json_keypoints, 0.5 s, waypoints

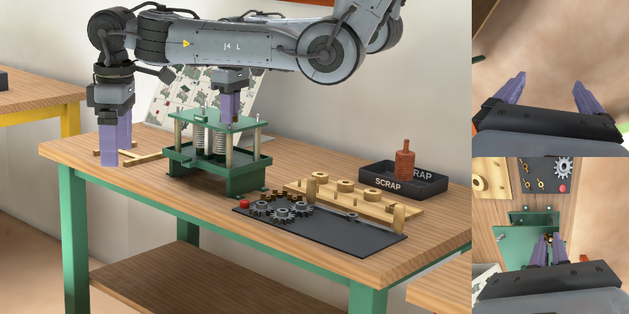R 392 -433 202, 0 0 -100, 48 87 0, 14. L 536 139 281, 0 0 -100, 0 100 0, 94. Camera 230 1414 673, 8 -95 -29, -100 -9 2
{"right": {"points": [392.2, -433.6, 321.8, 384.1, -448.2, 201.8, 400.6, -418.5, 201.9]}, "left": {"points": [536.1, 139.0, 400.9, 536.2, 196.0, 280.9, 536.2, 82.0, 280.9]}}

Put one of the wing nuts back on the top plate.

{"right": {"points": [392.0, -433.5, 313.8, 376.4, -462.2, 193.8, 408.4, -404.5, 193.9]}}
